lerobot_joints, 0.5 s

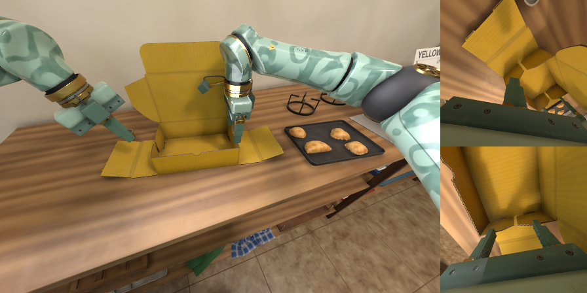R joints 116 25 -87 86 -124 120 -69, 586 -109 82, 0 0 -100, 100 1 0, 78. L joints 121 50 -88 103 -102 98 62, 556 180 118, 8 -33 -94, 60 -74 31, 0. Torso joints 153. Base. Camera 236 -12 366, 70 -11 -70, -15 -99 0
{"right_j1.pos": 116.3, "right_j2.pos": 24.8, "right_j3.pos": -86.9, "right_j4.pos": 85.8, "right_j5.pos": -124.0, "right_j6.pos": 119.6, "right_j7.pos": -69.4, "right_grip.pos": 71, "left_j1.pos": 121.0, "left_j2.pos": 49.7, "left_j3.pos": -87.8, "left_j4.pos": 102.6, "left_j5.pos": -101.6, "left_j6.pos": 97.6, "left_j7.pos": 62.0, "left_grip.pos": 0, "t1.pos": 153.4, "forward.pos": 0.0, "left.pos": 0.0, "turn_left.pos": 0.0}

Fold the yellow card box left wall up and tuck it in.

{"right_j1.pos": 115.4, "right_j2.pos": 24.6, "right_j3.pos": -87.1, "right_j4.pos": 85.3, "right_j5.pos": -124.1, "right_j6.pos": 119.0, "right_j7.pos": -69.6, "right_grip.pos": 71, "left_j1.pos": 116.6, "left_j2.pos": 58.6, "left_j3.pos": -92.5, "left_j4.pos": 92.2, "left_j5.pos": -98.5, "left_j6.pos": 91.1, "left_j7.pos": 15.3, "left_grip.pos": 0, "t1.pos": 153.9, "forward.pos": 0.0, "left.pos": 0.0, "turn_left.pos": 0.0}
